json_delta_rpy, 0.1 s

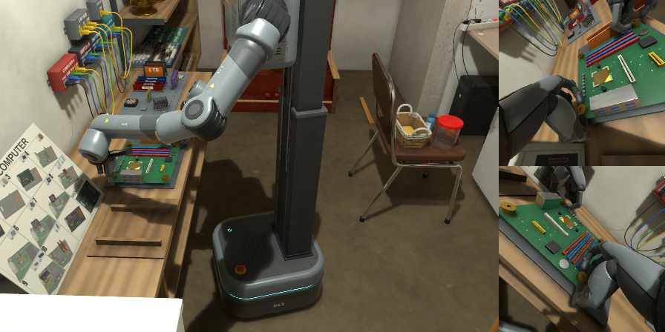R 341 -36 30, 0 -1 -100, 99 -10 0, 14, tips 17 25 107, 26 67 109, 6 43 75, -13 40 66. L 559 106 29, 0 1 -100, -8 100 1, 14, tips 17 -26 107, 26 -68 109, 6 -43 75, -13 -40 66. Base. Camera 366 1248 872, -18 -78 -60, -97 23 0

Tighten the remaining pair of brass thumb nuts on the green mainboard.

{"right": {"rotation": {"roll": -0.2, "pitch": -0.2, "yaw": 6.4}, "grip": 0.15}, "left": {"position": {"x": 0.5, "y": 0.7, "z": 0.1}, "rotation": {"roll": -0.2, "pitch": 0.0, "yaw": 6.4}}}
